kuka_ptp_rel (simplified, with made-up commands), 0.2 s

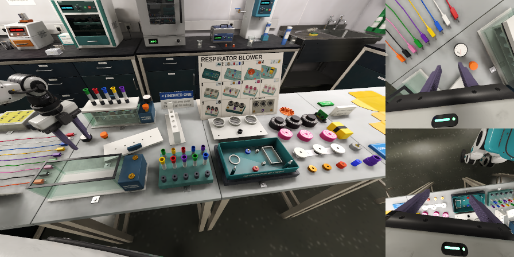R joints 165 69 -128 106 -57 115 -144, 320 -380 367, 0 0 -100, 0 100 0, 128. L joints 106 75 -120 79 -83 77 81, 438 545 60, 0 0 -100, 98 -19 0, 54. Torso joints 395. Base. Head 9 46. Camera 150 13 515, 69 11 -71, 16 -99 0

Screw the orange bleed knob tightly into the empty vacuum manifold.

L: PTP_REL {A1 -0.90, A2 -3.35, A3 0.74, A4 -2.85, A5 1.37, A6 0.16, A7 0.22}
